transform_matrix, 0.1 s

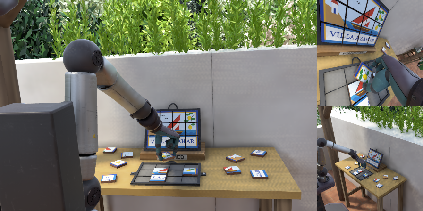R 488 -176 66, -3 -3 -100, 69 -72 0, 32, tips 15 13 124, 15 76 126, 6 45 63, -10 42 56, -22 42 51. Base. Camera -634 -350 500, 96 17 -20, 16 -98 -6
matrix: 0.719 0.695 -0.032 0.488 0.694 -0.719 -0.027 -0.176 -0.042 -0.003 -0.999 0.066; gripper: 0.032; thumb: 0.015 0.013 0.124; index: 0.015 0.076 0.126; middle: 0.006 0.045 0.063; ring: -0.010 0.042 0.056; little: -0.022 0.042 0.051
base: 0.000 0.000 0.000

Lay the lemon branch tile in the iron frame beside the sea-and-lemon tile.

matrix: 0.897 0.420 -0.140 0.493 0.424 -0.906 -0.006 -0.212 -0.129 -0.054 -0.990 0.061; gripper: 0.017; thumb: 0.016 0.036 0.121; index: 0.017 0.054 0.121; middle: 0.006 0.044 0.063; ring: -0.011 0.043 0.056; little: -0.022 0.042 0.050
